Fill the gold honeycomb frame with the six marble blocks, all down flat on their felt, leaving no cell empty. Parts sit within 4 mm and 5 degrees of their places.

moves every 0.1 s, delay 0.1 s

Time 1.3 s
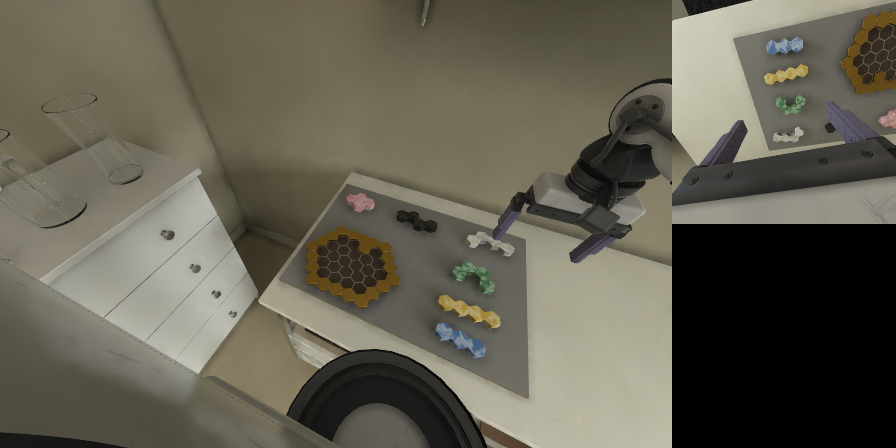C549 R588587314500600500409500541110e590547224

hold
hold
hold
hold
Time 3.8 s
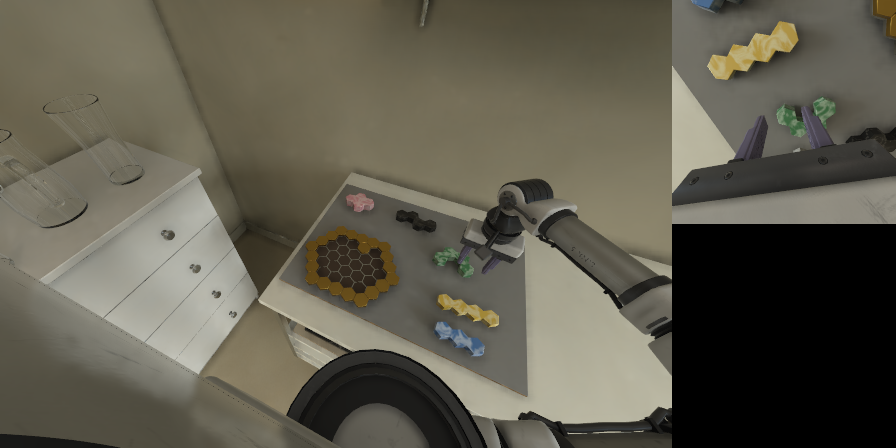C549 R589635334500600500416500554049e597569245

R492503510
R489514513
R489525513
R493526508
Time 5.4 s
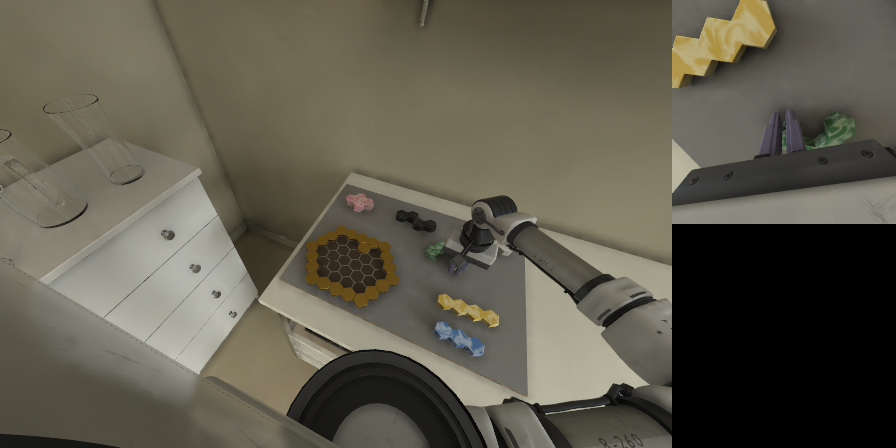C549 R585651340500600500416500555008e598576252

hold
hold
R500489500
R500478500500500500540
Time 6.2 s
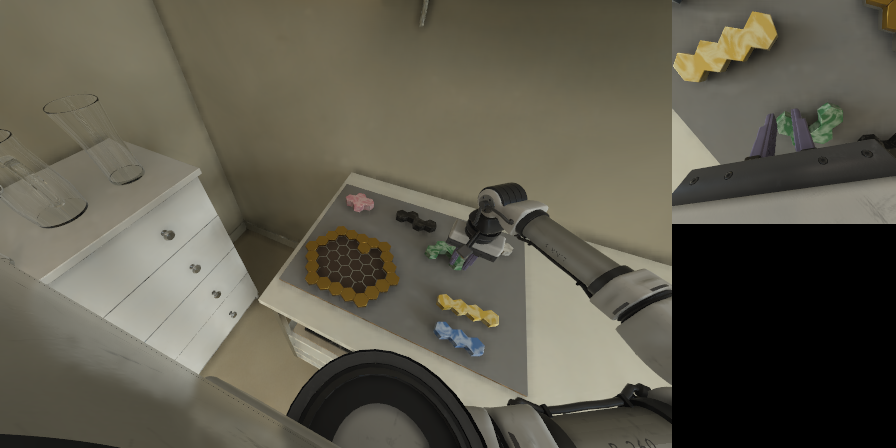C549 R585642340500600500416500555029e597572251

R500506500
hold
hold
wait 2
R502498502
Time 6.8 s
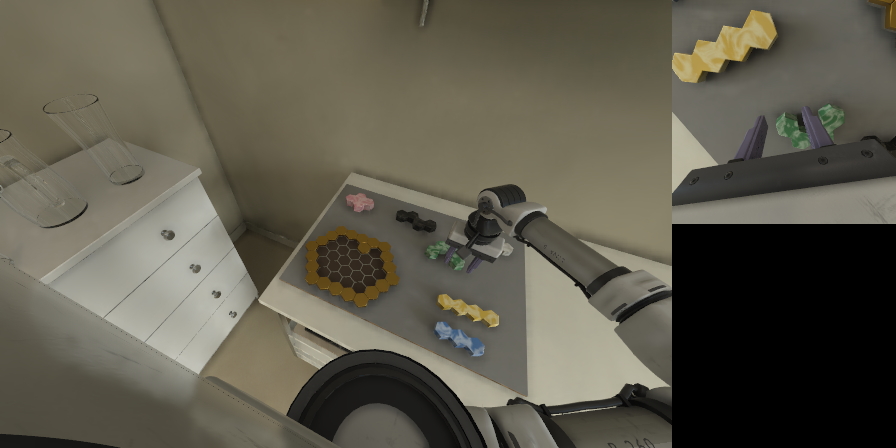C549 R585644340500600500416500555049e598572251

R504497506
R507497511
R509500514
R508502512
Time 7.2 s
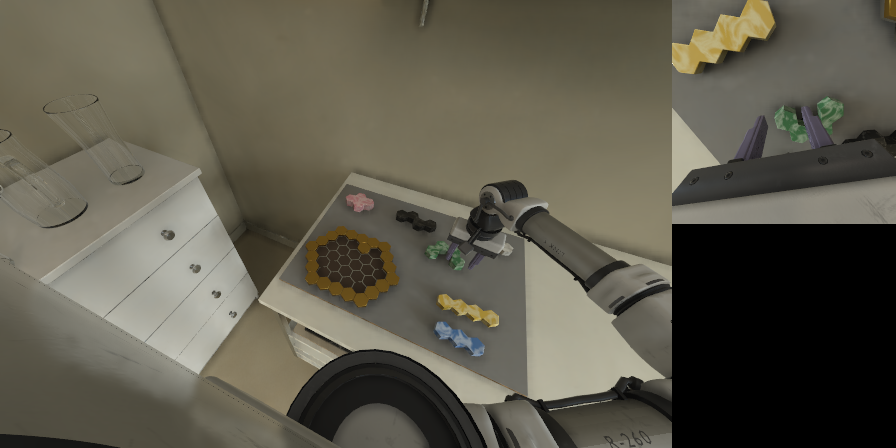C549 R587642343500600500416500555049e597572253

R505503507
R502502503
hold
hold
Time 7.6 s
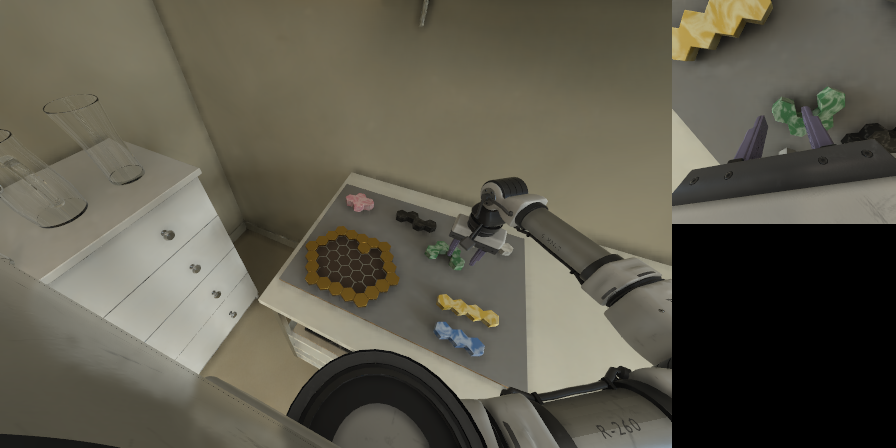C549 R589643346500600500416500555049e597573257

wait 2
R500504500
R500509500
R499514500
R499514500
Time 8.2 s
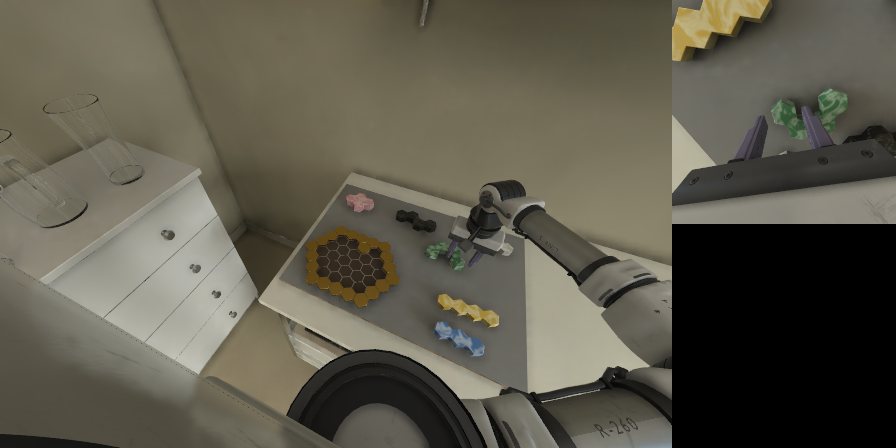C549 R589646346500600500416500555049e597574257

R500512500
R500508500500500500460
R500505500500500500460
R500503500500500500460
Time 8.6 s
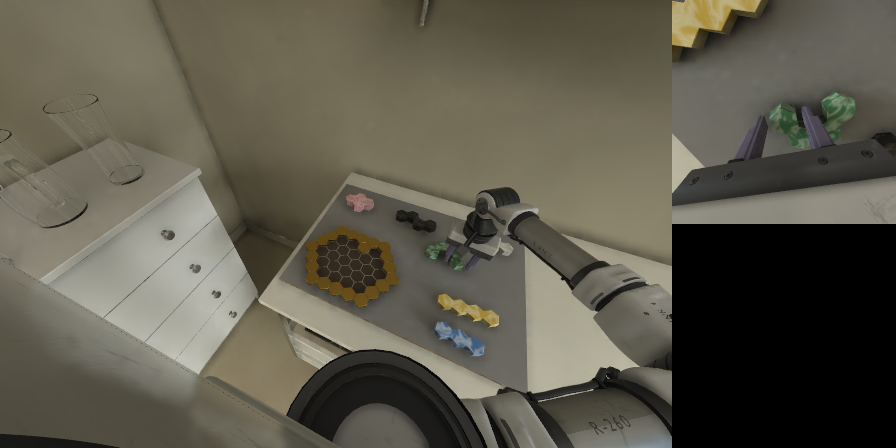C549 R588650346500600500416500555049e597576257

R500501500500500500460
R500500501500500500490
R500500500500500500490
R500500500500500500490
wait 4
R500494500
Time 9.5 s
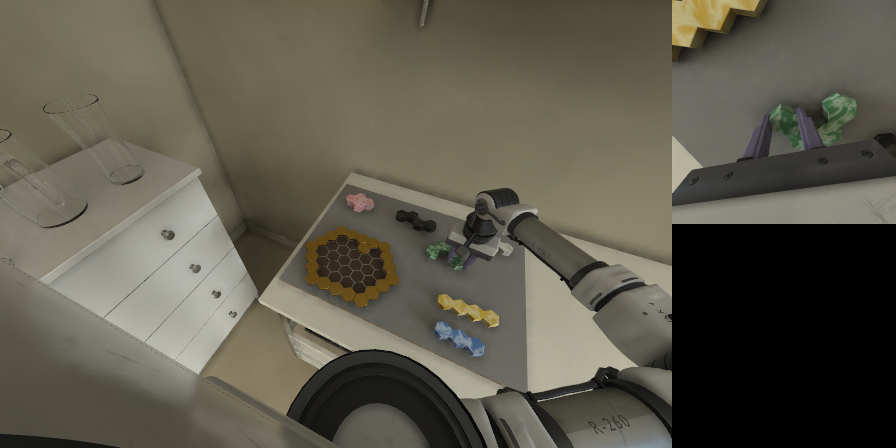C549 R589651346500600500416500555035e597577257

R498487501
R489477502500502500500
R478472503500506500500
R468476504501517500500
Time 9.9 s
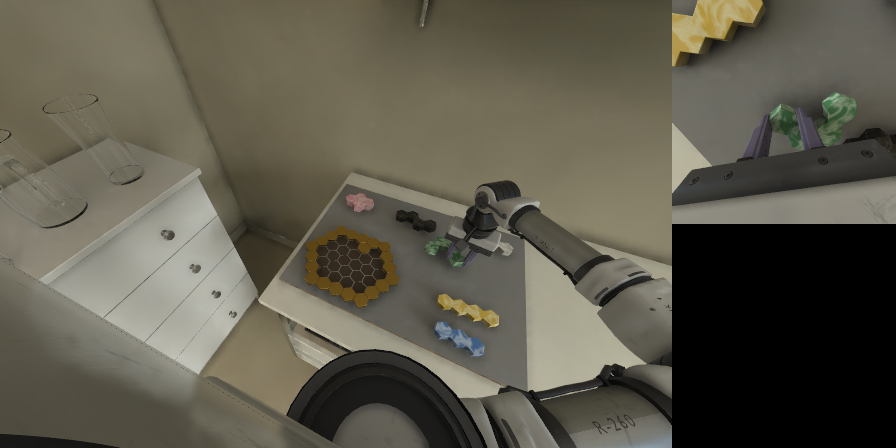C549 R586644346500600499418500557035e597574257

R460485505501529500500
R460493504500537500500
R462496505500540500500
R464498504500541500500
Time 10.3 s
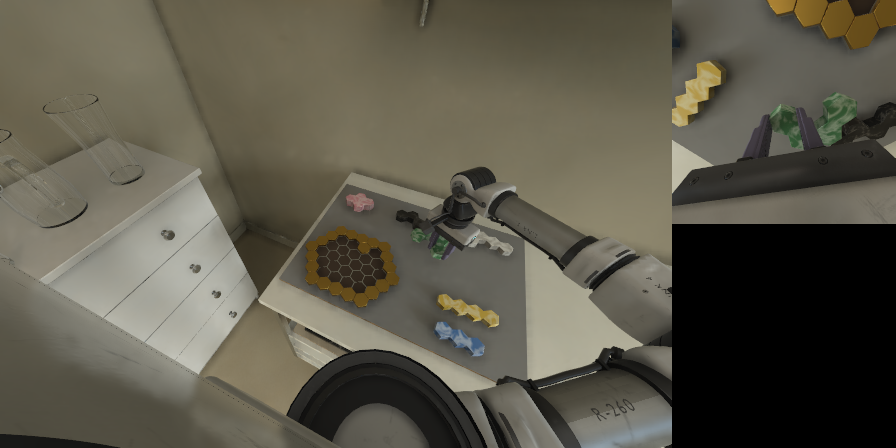C549 R570639348500600500448501585035e596569262

R464499504501541500500
R465499504501540500500
R464499504501540500500
R464499504501541500500
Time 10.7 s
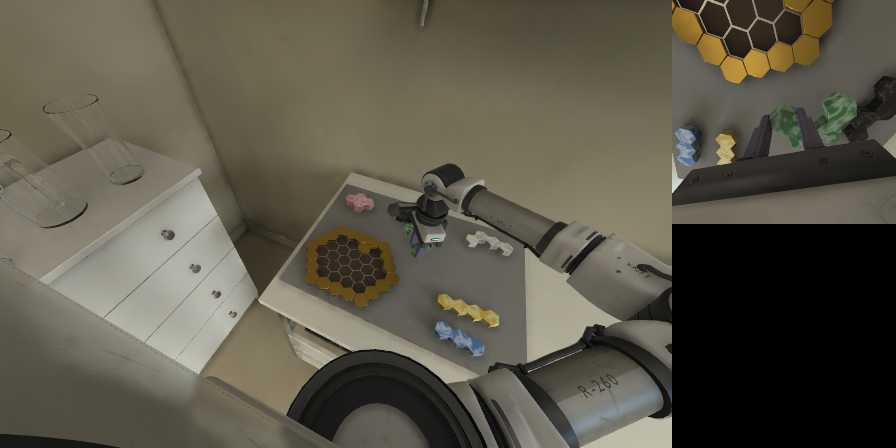C549 R555639350500600500503500600035e595567269

R465499504501541500500
R465499505501541500500
R465499505501541500500
R465500504500541500500
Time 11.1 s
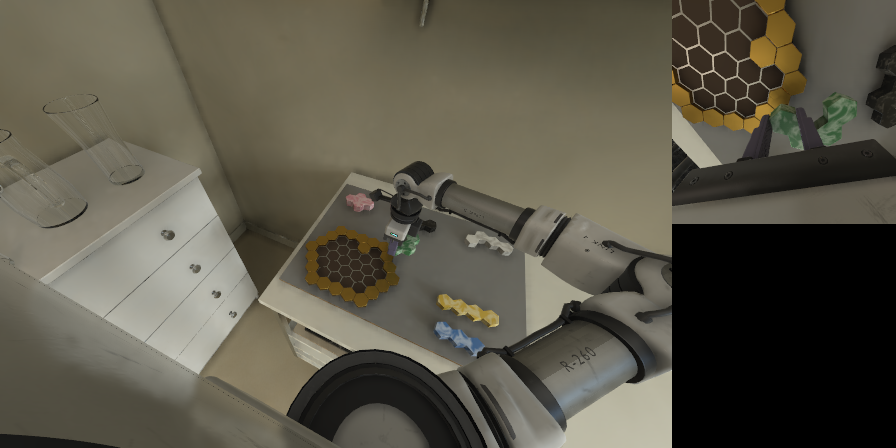C549 R540639352500600500558500582035e592566278

R465500504500541500500
R464499504501541500500
R464499504501541499500
R465499504500541499500
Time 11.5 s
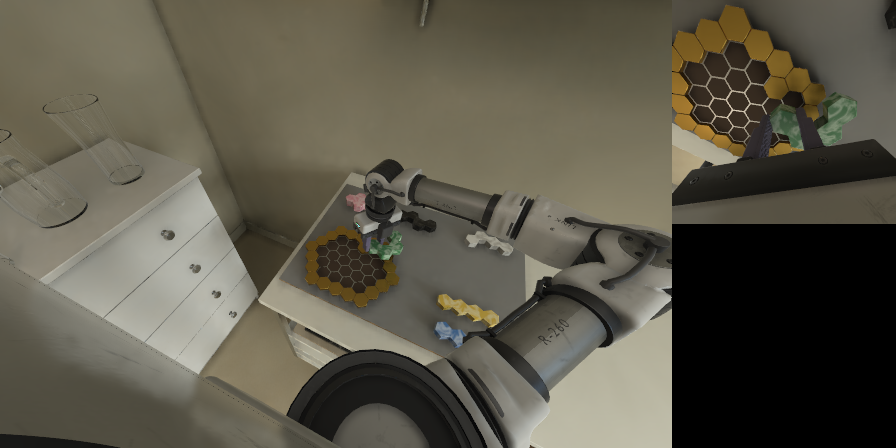C549 R526639354499600500593500536035e587564288

R465500505500540500500e484501526
R465501505500540500500
R465502504500538500500
R466504504500530499500
